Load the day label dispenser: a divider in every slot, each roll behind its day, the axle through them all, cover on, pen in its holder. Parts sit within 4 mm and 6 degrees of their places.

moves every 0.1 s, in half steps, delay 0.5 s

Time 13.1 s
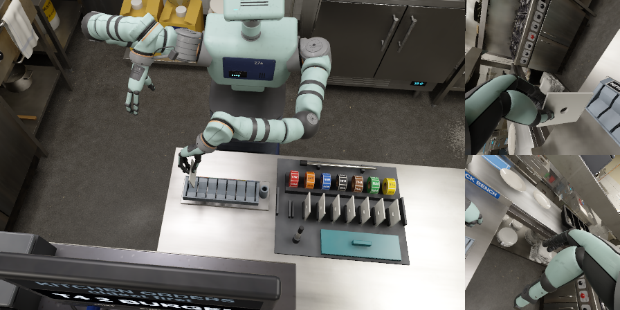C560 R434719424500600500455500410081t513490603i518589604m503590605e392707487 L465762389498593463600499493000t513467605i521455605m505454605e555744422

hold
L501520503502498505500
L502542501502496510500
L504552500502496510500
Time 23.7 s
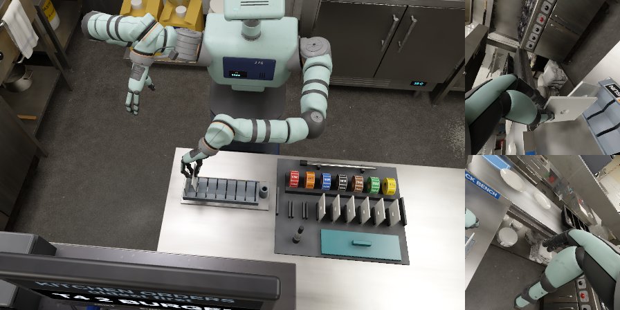C560 R434719424500600500455500410081t513490603i518589604m503590605e392706487 L468770389501594465599504513000t512467605i520457606m505454605e561743421

hold
hold
L505504507494510499500
L506510514487516500500
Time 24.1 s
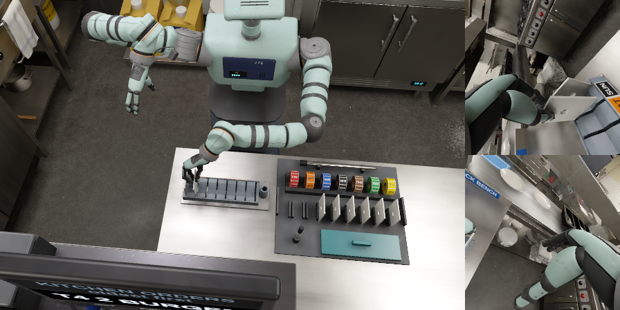C560 R434719424500600500455500410081t513490603i518589604m503590605e392706487 L468779389501594465599505516000t512467605i520457606m505454605e562749421

L505516516481512501500
L504518518477504501500
L502516513484500501500
L502514505t504488496i499504498m500504498
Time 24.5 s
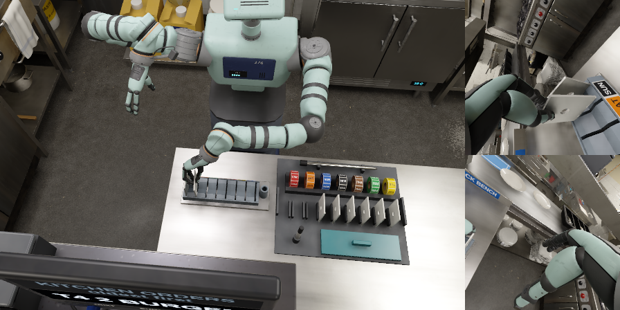C560 R434719424500600500455500410081t513490603i518589604m503590605e392706488 L468781389501594465599505516000t513467605i520457606m505454605e562749421

L503508504t501496499i500501500m500501500
Lt500501500i500499500m500499500
Lt500501500
Lt501501500i500498501m500498500
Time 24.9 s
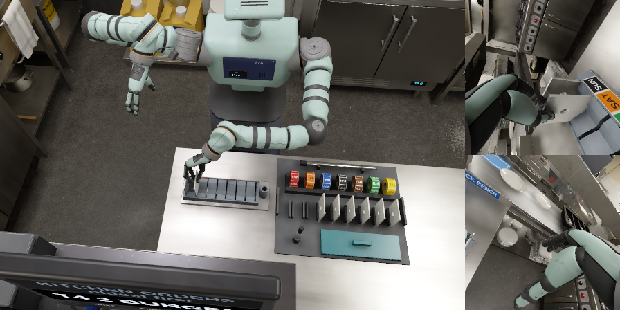C560 R434719424500600500455500410081t513490603i518589604m503590605e392706487 L469784391498589455600506507000t513467605i520457606m505454605e565753421

Lt501501500i500496501m500497500
Lt501504499i500492500m500494500
Li500489500m500496500
Lt500502500i500493500m500499501
